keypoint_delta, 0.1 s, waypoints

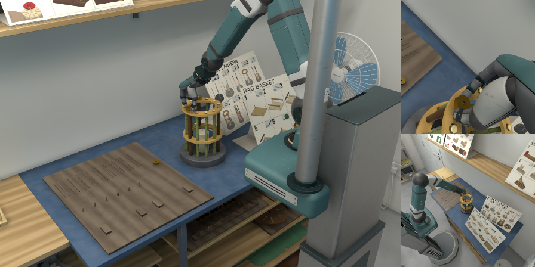R -55 666 1419, 0 100 0, -67 0 74, 11, tips 14 28 124, 16 63 125, 7 45 69. Base. Camera 1764, -1 48 88, 100 2 0

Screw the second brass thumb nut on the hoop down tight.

R500499500505501494496501504t500495500i500505500m500500499 B501500500
